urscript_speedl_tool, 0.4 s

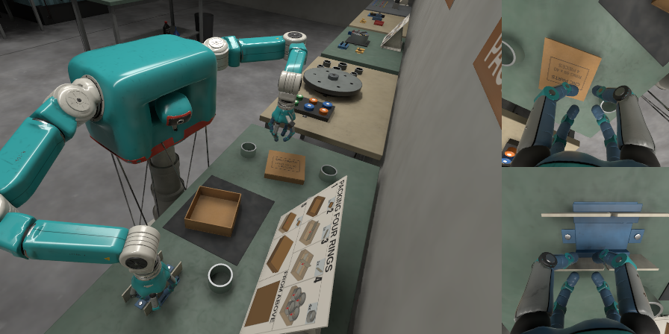R -177 722 316, 1 100 1, 95 -2 32, 32, tips 0 -23 123, 23 0 123, 0 23 123, -23 0 123. L 163 583 868, 0 100 0, -58 0 -81, 32, tips 0 22 123, 23 0 123, 0 -23 123, -23 0 123. Base. Camera 766, 6 65 76, 100 -9 0

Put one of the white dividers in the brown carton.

speedl(in_tool([0.000, -0.001, 0.003, 0.00, 0.00, 0.00]), a=5) # right
rq_move(202) # right
set_thumb([0.000, 0.012, 0.000]) # right
set_index([-0.013, 0.000, 0.000]) # right
set_middle([0.000, -0.013, 0.000]) # right
set_ring([0.013, 0.000, 0.000]) # right
speedl(in_tool([0.000, 0.000, 0.000, 0.00, 0.00, 0.00]), a=5) # left
rq_move(191) # left
set_thumb([0.000, 0.000, 0.000]) # left
set_index([0.000, 0.000, 0.000]) # left
set_middle([0.000, 0.000, 0.000]) # left
set_ring([0.000, 0.000, 0.000]) # left
set_base([0.000, 0.000, 0.002])
